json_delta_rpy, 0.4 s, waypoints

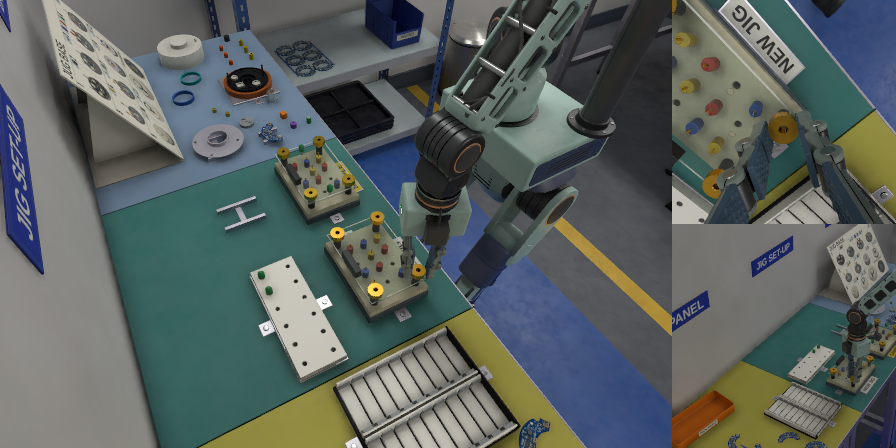R 368 199 87, -1 0 -100, -87 49 0, 25. Base. Camera 724 527 756, -32 -56 -77, -87 49 0

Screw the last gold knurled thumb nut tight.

{"arm": {"position": {"x": 1.1, "y": -0.9, "z": 1.0}, "rotation": {"roll": -0.1, "pitch": -0.5, "yaw": -29.1}, "grip": 0.00}, "base": {"forward": -0.1, "left": 0.2, "turn_left": 0.0}}
